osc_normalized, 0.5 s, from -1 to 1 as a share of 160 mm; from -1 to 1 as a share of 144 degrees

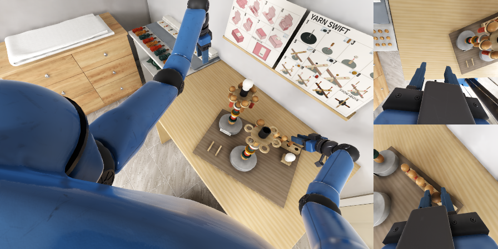R 691 -331 121, 52 47 -71, 67 -74 0, 27. L 749 253 391, 13 -11 -99, -66 -75 0, 48. Base. Camera 94 29 874, 48 23 -85, 43 -90 0

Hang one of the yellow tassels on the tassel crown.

[-0.233, 0.290, 0.552, 0.001, -0.003, 0.003, 1.00, 0.000, 0.000, 0.000, 0.000, 0.000, 0.000, -0.02, 0.000, 0.000, 0.000]
